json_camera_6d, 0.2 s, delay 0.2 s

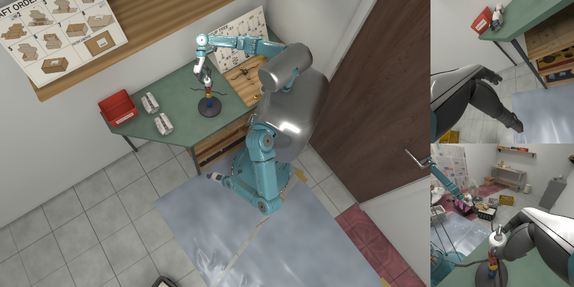R -51 -364 1732, 43 63 65, -67 70 -23, 20, tips 15 22 124, 15 70 125, 7 45 62. L 19 223 1828, 3 36 93, 89 42 -19, 96, tips 15 12 123, 21 -106 124, 4 -106 125. Base. Camera 2586, -3 -36 -93
{"right": {"position": [-0.051, -0.364, 1.732], "rotation": [0.604, 0.336, -0.723, -0.671, 0.704, -0.233], "gripper": 0.020, "thumb": [0.015, 0.022, 0.124], "index": [0.015, 0.070, 0.125], "middle": [0.007, 0.045, 0.062]}, "left": {"position": [0.019, 0.223, 1.828], "rotation": [0.459, -0.834, 0.306, 0.888, 0.417, -0.194], "gripper": 0.096, "thumb": [0.015, 0.012, 0.123], "index": [0.021, -0.106, 0.124], "middle": [0.004, -0.106, 0.125]}, "base": [0.000, 0.000, 0.000]}

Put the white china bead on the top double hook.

{"right": {"position": [-0.051, -0.364, 1.732], "rotation": [0.604, 0.336, -0.723, -0.671, 0.704, -0.233], "gripper": 0.025, "thumb": [0.015, 0.019, 0.124], "index": [0.014, 0.074, 0.126], "middle": [0.007, 0.045, 0.062]}, "left": {"position": [0.019, 0.223, 1.828], "rotation": [0.459, -0.834, 0.306, 0.888, 0.417, -0.194], "gripper": 0.096, "thumb": [0.015, 0.012, 0.123], "index": [0.021, -0.106, 0.124], "middle": [0.004, -0.106, 0.125]}, "base": [0.000, 0.000, 0.000]}
